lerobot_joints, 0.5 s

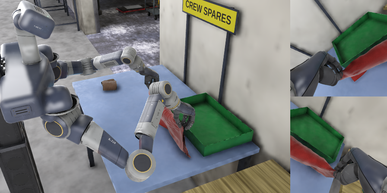R joints 40 67 -64 96 41 -89 40, 570 -189 997, 0 0 -100, 100 -3 0, 0, tips 15 33 124, 18 47 124, 4 46 125, -12 47 122, -28 49 109. L joints 37 72 -69 93 45 -84 43, 580 154 997, 0 0 -100, -100 3 0, 0, tips 17 -43 122, 20 -57 124, 4 -56 124, -13 -53 122, -28 -55 109. Torso joints 569. Base. Camera 42 -1022 1724, 33 79 -51, 91 -40 -2
{"right_j1.pos": 40.3, "right_j2.pos": 67.0, "right_j3.pos": -63.7, "right_j4.pos": 96.1, "right_j5.pos": 41.0, "right_j6.pos": -89.0, "right_j7.pos": 40.3, "right_grip.pos": 0, "right_thumb_x.pos": 14.6, "right_thumb_y.pos": 32.8, "right_thumb_z.pos": 123.5, "right_index_x.pos": 17.8, "right_index_y.pos": 46.6, "right_index_z.pos": 124.1, "right_middle_x.pos": 4.1, "right_middle_y.pos": 45.7, "right_middle_z.pos": 125.1, "right_ring_x.pos": -12.5, "right_ring_y.pos": 46.8, "right_ring_z.pos": 121.9, "right_little_x.pos": -27.6, "right_little_y.pos": 49.1, "right_little_z.pos": 109.4, "left_j1.pos": 36.9, "left_j2.pos": 72.1, "left_j3.pos": -68.6, "left_j4.pos": 92.8, "left_j5.pos": 45.4, "left_j6.pos": -84.4, "left_j7.pos": 43.4, "left_grip.pos": 0, "left_thumb_x.pos": 16.6, "left_thumb_y.pos": -43.2, "left_thumb_z.pos": 121.6, "left_index_x.pos": 20.4, "left_index_y.pos": -57.4, "left_index_z.pos": 124.5, "left_middle_x.pos": 3.8, "left_middle_y.pos": -56.0, "left_middle_z.pos": 124.0, "left_ring_x.pos": -12.8, "left_ring_y.pos": -53.5, "left_ring_z.pos": 121.6, "left_little_x.pos": -27.9, "left_little_y.pos": -54.9, "left_little_z.pos": 109.2, "t1.pos": 569.4, "forward.pos": 0.0, "left.pos": 0.0, "turn_left.pos": 0.0}

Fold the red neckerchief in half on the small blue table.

{"right_j1.pos": 53.0, "right_j2.pos": 53.0, "right_j3.pos": -76.9, "right_j4.pos": 112.0, "right_j5.pos": 30.2, "right_j6.pos": -87.2, "right_j7.pos": 44.1, "right_grip.pos": 0, "right_thumb_x.pos": 16.6, "right_thumb_y.pos": 49.3, "right_thumb_z.pos": 118.3, "right_index_x.pos": 19.3, "right_index_y.pos": 36.6, "right_index_z.pos": 120.0, "right_middle_x.pos": 4.6, "right_middle_y.pos": 41.3, "right_middle_z.pos": 122.7, "right_ring_x.pos": -12.5, "right_ring_y.pos": 47.3, "right_ring_z.pos": 121.9, "right_little_x.pos": -27.5, "right_little_y.pos": 49.1, "right_little_z.pos": 109.4, "left_j1.pos": 48.4, "left_j2.pos": 60.0, "left_j3.pos": -80.9, "left_j4.pos": 109.2, "left_j5.pos": 34.6, "left_j6.pos": -83.1, "left_j7.pos": 49.7, "left_grip.pos": 0, "left_thumb_x.pos": 16.8, "left_thumb_y.pos": -52.3, "left_thumb_z.pos": 118.0, "left_index_x.pos": 20.4, "left_index_y.pos": -49.6, "left_index_z.pos": 121.8, "left_middle_x.pos": 4.0, "left_middle_y.pos": -53.9, "left_middle_z.pos": 123.0, "left_ring_x.pos": -12.8, "left_ring_y.pos": -53.6, "left_ring_z.pos": 121.6, "left_little_x.pos": -27.8, "left_little_y.pos": -55.3, "left_little_z.pos": 109.2, "t1.pos": 570.0, "forward.pos": 0.0, "left.pos": 0.1, "turn_left.pos": 0.0}
